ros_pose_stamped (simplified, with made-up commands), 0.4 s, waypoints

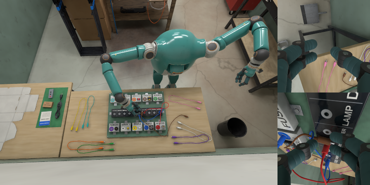R 470 -336 893, 25 53 -81, -96 2 -29, 19, tips 0 -18 146, 12 18 146, -12 17 147. L 319 431 1064, 33 -1 -94, 93 -16 33, 21, tips 0 19 146, 12 -18 147, -12 -18 147. Base. Camera 730 -334 1951, -38 1 -93, 4 100 -1
right_pose: {position: {x: 0.4696, y: -0.3364, z: 0.8926}, orientation: {x: -0.694, y: 0.650, z: 0.094, w: 0.295}}
right_gripper: {position: 0.0186}
right_thumb: {thumb_x: 0.0000, thumb_y: -0.0184, thumb_z: 0.1456}
right_index: {index_x: 0.0115, index_y: 0.0175, index_z: 0.1465}
right_middle: {middle_x: -0.0115, middle_y: 0.0171, middle_z: 0.1468}
left_pose: {position: {x: 0.3192, y: 0.4313, z: 1.0637}, orientation: {x: 0.752, y: 0.638, z: 0.124, w: 0.113}}
left_gripper: {position: 0.0205}
left_thumb: {thumb_x: 0.0000, thumb_y: 0.0194, thumb_z: 0.1456}
left_index: {index_x: 0.0115, index_y: -0.0184, index_z: 0.1465}
left_middle: {middle_x: -0.0115, middle_y: -0.0181, middle_z: 0.1467}
base: {forward: 0.0000, left: 0.0000, turn_left: 0.000}

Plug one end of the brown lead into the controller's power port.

right_pose: {position: {x: 0.4602, y: -0.3592, z: 1.0102}, orientation: {x: -0.694, y: 0.651, z: 0.094, w: 0.295}}
right_gripper: {position: 0.0191}
right_thumb: {thumb_x: 0.0000, thumb_y: -0.0189, thumb_z: 0.1460}
right_index: {index_x: 0.0115, index_y: 0.0173, index_z: 0.1473}
right_middle: {middle_x: -0.0115, middle_y: 0.0172, middle_z: 0.1468}
left_pose: {position: {x: 0.3193, y: 0.4316, z: 1.0634}, orientation: {x: 0.751, y: 0.638, z: 0.124, w: 0.113}}
left_gripper: {position: 0.0206}
left_thumb: {thumb_x: 0.0000, thumb_y: 0.0193, thumb_z: 0.1457}
left_index: {index_x: 0.0115, index_y: -0.0185, index_z: 0.1470}
left_middle: {middle_x: -0.0115, middle_y: -0.0180, middle_z: 0.1473}
